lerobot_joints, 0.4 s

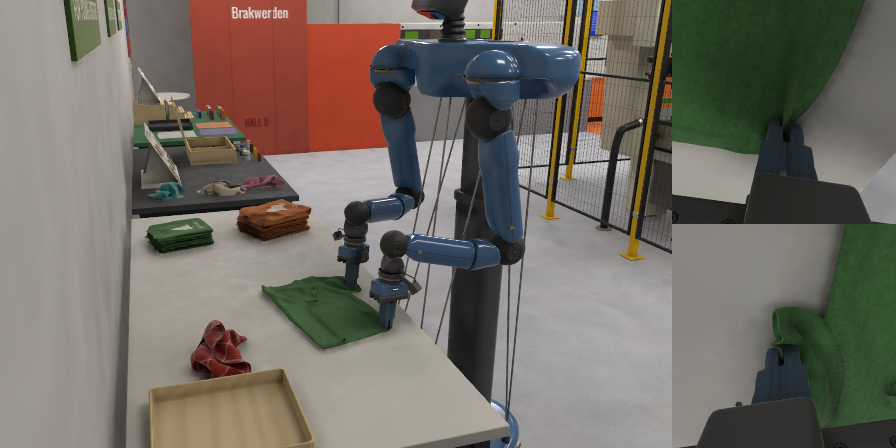R joints -24 -28 127 -1 -94 -83, 270 -133 16, 10 3 -99, 95 29 11, 3. L joints -18 -19 121 -2 -97 -72, 324 141 14, 9 0 -100, -100 -1 -9, 4. Torso joints 696. Base. Camera 1197 1412 800, -47 -83 -31, -87 49 0
{"right_j1.pos": -24.3, "right_j2.pos": -27.5, "right_j3.pos": 127.1, "right_j4.pos": -0.8, "right_j5.pos": -93.6, "right_j6.pos": -83.1, "right_grip.pos": 3, "left_j1.pos": -18.3, "left_j2.pos": -18.7, "left_j3.pos": 121.0, "left_j4.pos": -1.6, "left_j5.pos": -97.5, "left_j6.pos": -71.6, "left_grip.pos": 4, "t1.pos": 696.5, "forward.pos": 0.0, "left.pos": 0.0, "turn_left.pos": 0.0}

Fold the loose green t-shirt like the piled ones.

{"right_j1.pos": -23.9, "right_j2.pos": -27.7, "right_j3.pos": 130.5, "right_j4.pos": -1.3, "right_j5.pos": -94.9, "right_j6.pos": -78.8, "right_grip.pos": 0, "left_j1.pos": -17.8, "left_j2.pos": -17.6, "left_j3.pos": 121.5, "left_j4.pos": -1.4, "left_j5.pos": -99.8, "left_j6.pos": -72.0, "left_grip.pos": 1, "t1.pos": 696.5, "forward.pos": 0.0, "left.pos": -0.1, "turn_left.pos": 0.0}
